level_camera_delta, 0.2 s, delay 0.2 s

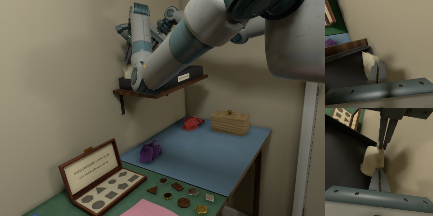R -115 104 1243, -68 73 5, -64 -62 46, 4. L -180 107 1160, -36 77 53, -64 -62 46, 4. Base. Camera 589, -2 30 95, 100 8 0

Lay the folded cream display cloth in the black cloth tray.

R530513480500500501502 L529513480500500501502 B500500500
